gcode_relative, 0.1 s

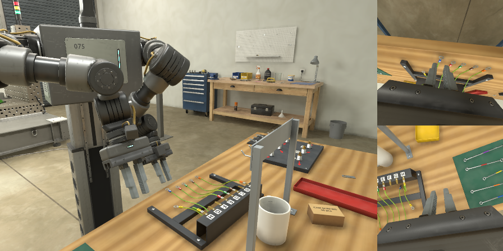R 601 -81 153, 43 7 -90, 16 -99 0, 18. L 409 106 42, 57 6 -82, -9 100 1, 16. Camera 1073 -287 457, -77 58 -27, 60 80 0

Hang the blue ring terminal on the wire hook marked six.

T2 G91 G1 X6.4 Y0.6 Z-4.7 A0.0 B0.0 C-0.3 S16.4
